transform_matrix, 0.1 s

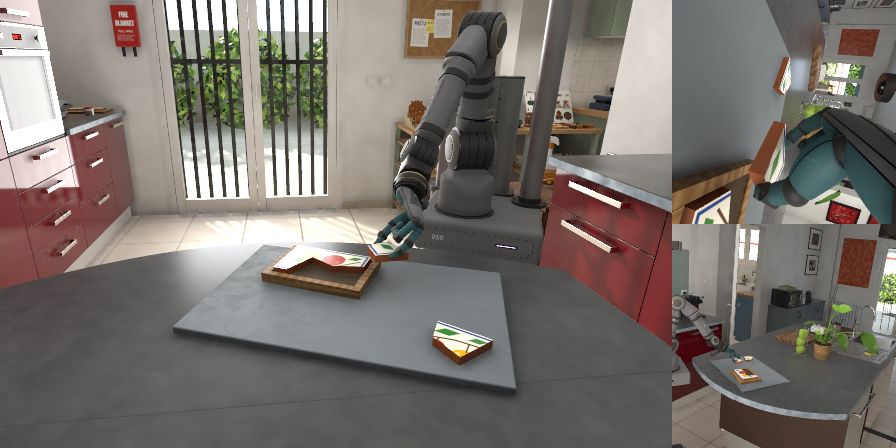R 481 -92 83, 51 -51 -70, 74 68 4, 31, tips 13 9 104, 13 69 106, 6 37 53. Base. Camera 1204 88 401, -88 -34 -35, -36 93 1
matrix: -0.452 0.735 0.505 0.481 0.533 0.677 -0.508 -0.092 -0.715 0.040 -0.698 0.083; gripper: 0.031; thumb: 0.013 0.009 0.104; index: 0.013 0.069 0.106; middle: 0.006 0.037 0.053
base: 0.000 0.000 0.000

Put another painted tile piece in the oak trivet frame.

matrix: -0.558 0.583 0.590 0.487 0.433 0.812 -0.392 -0.104 -0.708 0.037 -0.705 0.081; gripper: 0.016; thumb: 0.013 0.018 0.103; index: 0.013 0.060 0.104
